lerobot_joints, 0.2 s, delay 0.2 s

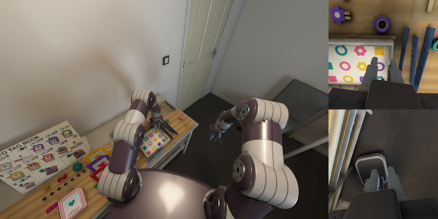R joints 6 23 35 92 0 30 -7, 444 -230 1021, 0 0 -100, 0 -100 0, 20. L joints 0 59 10 84 -1 27 45, 514 188 920, 0 0 -100, 70 -72 0, 24. Torso joints 837. Base. Camera 21 17 1711, 65 14 -74, 21 -98 0
{"right_j1.pos": 6.3, "right_j2.pos": 23.2, "right_j3.pos": 34.5, "right_j4.pos": 91.8, "right_j5.pos": 0.5, "right_j6.pos": 30.2, "right_j7.pos": -6.8, "right_grip.pos": 21, "left_j1.pos": -0.2, "left_j2.pos": 58.5, "left_j3.pos": 9.8, "left_j4.pos": 84.4, "left_j5.pos": -0.6, "left_j6.pos": 27.1, "left_j7.pos": 44.7, "left_grip.pos": 26, "t1.pos": 836.5, "forward.pos": 0.0, "left.pos": 0.0, "turn_left.pos": 0.0}

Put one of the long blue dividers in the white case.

{"right_j1.pos": 6.3, "right_j2.pos": 23.1, "right_j3.pos": 34.6, "right_j4.pos": 91.8, "right_j5.pos": 0.6, "right_j6.pos": 30.2, "right_j7.pos": -6.8, "right_grip.pos": 21, "left_j1.pos": -7.1, "left_j2.pos": 64.7, "left_j3.pos": 7.8, "left_j4.pos": 76.4, "left_j5.pos": 0.2, "left_j6.pos": 30.5, "left_j7.pos": 59.2, "left_grip.pos": 26, "t1.pos": 836.5, "forward.pos": 0.0, "left.pos": 0.0, "turn_left.pos": 0.0}
